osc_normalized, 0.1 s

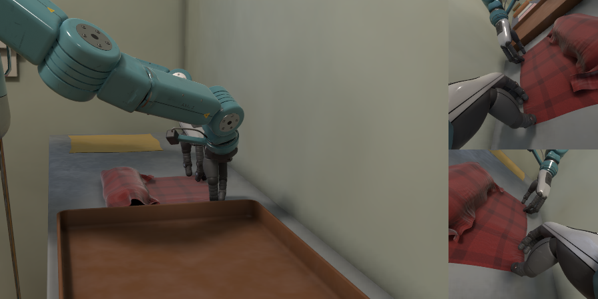R 542 -98 15, 1 0 -100, 35 94 1, 32, tips 14 23 125, 21 69 125, 4 70 125. L 545 110 15, 0 0 -100, -34 94 0, 34, tips 15 -20 125, 21 -69 125, 4 -69 125. Base. Camera 261 -1173 353, 26 94 -21, 97 -26 3

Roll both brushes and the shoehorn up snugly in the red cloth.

[0.000, 0.006, 0.000, 0.000, 0.000, 0.000, 0.75, 0.000, 0.000, 0.000, 0.000, -0.007, 0.000, 0.000, 0.000, 0.000, 0.003, -0.005, 0.000, 0.000, 0.000, 0.000, 0.72, 0.000, 0.000, 0.000, 0.000, 0.006, 0.000, 0.000, 0.000, 0.000, 0.000, 0.000, 0.000]
